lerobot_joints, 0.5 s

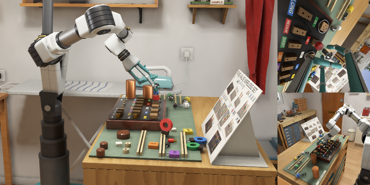R joints 123 33 -109 127 -115 79 -79, 540 -66 136, 68 -3 -73, 73 -5 68, 53, tips 0 53 155, 21 6 204, -22 6 204. Torso joints 312. Base. Camera 619 -1799 527, -9 97 -23, 100 9 1
{"j1.pos": 123.4, "j2.pos": 33.2, "j3.pos": -108.5, "j4.pos": 127.0, "j5.pos": -114.9, "j6.pos": 78.9, "j7.pos": -79.1, "grip.pos": 30, "thumb_x.pos": 0.0, "thumb_y.pos": 53.4, "thumb_z.pos": 154.7, "index_x.pos": 21.1, "index_y.pos": 6.1, "index_z.pos": 204.1, "middle_x.pos": -22.2, "middle_y.pos": 6.5, "middle_z.pos": 204.4, "t1.pos": 312.0, "forward.pos": 0.0, "left.pos": 0.0, "turn_left.pos": 0.0}

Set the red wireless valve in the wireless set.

{"j1.pos": 122.4, "j2.pos": 32.8, "j3.pos": -109.0, "j4.pos": 127.2, "j5.pos": -116.1, "j6.pos": 78.9, "j7.pos": -78.0, "grip.pos": 22, "thumb_x.pos": 0.0, "thumb_y.pos": 53.6, "thumb_z.pos": 154.7, "index_x.pos": -1.2, "index_y.pos": 2.0, "index_z.pos": 198.3, "middle_x.pos": 0.9, "middle_y.pos": 2.0, "middle_z.pos": 198.5, "t1.pos": 312.1, "forward.pos": 0.0, "left.pos": 0.1, "turn_left.pos": 0.0}
